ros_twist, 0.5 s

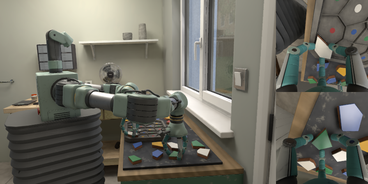R 457 -410 32, 0 0 -100, 39 92 0, 56, tips 0 -36 147, 31 18 147, -31 18 147. L 373 -124 54, 0 0 -100, 94 35 0, 42, tips 0 29 146, 25 -14 146, -26 -15 146. Base. Camera -81 -1079 456, 46 87 -16, 88 -47 -4

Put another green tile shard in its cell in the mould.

right_twist: {linear: {x: 0.001, y: 0.001, z: -0.003}, angular: {x: 0.00, y: 0.00, z: 0.00}}
right_gripper: {position: 0.030}
right_thumb: {thumb_x: 0.000, thumb_y: 0.017, thumb_z: 0.000}
right_index: {index_x: -0.015, index_y: -0.009, index_z: 0.000}
right_middle: {middle_x: 0.016, middle_y: -0.009, middle_z: 0.000}
left_twist: {linear: {x: -0.001, y: 0.001, z: 0.001}, angular: {x: 0.00, y: 0.00, z: 0.00}}
left_gripper: {position: 0.046}
left_thumb: {thumb_x: 0.000, thumb_y: 0.027, thumb_z: 0.008}
left_index: {index_x: 0.025, index_y: -0.016, index_z: 0.009}
left_middle: {middle_x: -0.029, middle_y: -0.020, middle_z: 0.010}
cmd_vel: {linear: {x: 0.000, y: 0.000}, angular: {z: 0.000}}
